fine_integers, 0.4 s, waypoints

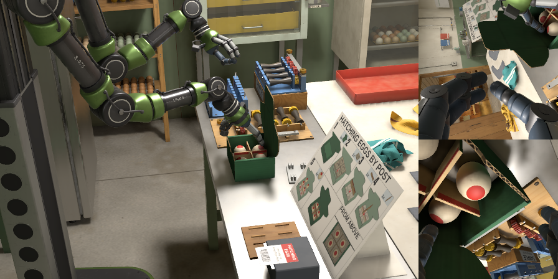R 583 153 92, 16 49 -85, -84 53 14, 126, tips 0 -72 145, 12 71 146, -12 70 147. L 559 292 312, 68 -68 -29, -10 30 -95, 4, tips 0 11 145, 12 -10 146, -12 -10 146. Base. Camera 540 -1610 1051, -4 87 -48, 100 2 -4
58350,15252,9161,-12578,23890,5253,12599,0,-7225,14519,1151,7122,14646,-1152,7046,14658,55922,29167,31228,-6868,20511,-14430,399,0,1111,14538,1151,-997,14637,-1151,-999,14638,0,0,0

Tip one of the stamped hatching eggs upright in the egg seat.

58349,15255,9158,-12577,23892,5255,12585,0,-7129,14513,1152,7069,14636,-1151,7086,14645,57994,28462,28938,-13575,18144,-16739,423,0,1147,14585,1151,-951,14643,-1151,-954,14643,2,2,-2
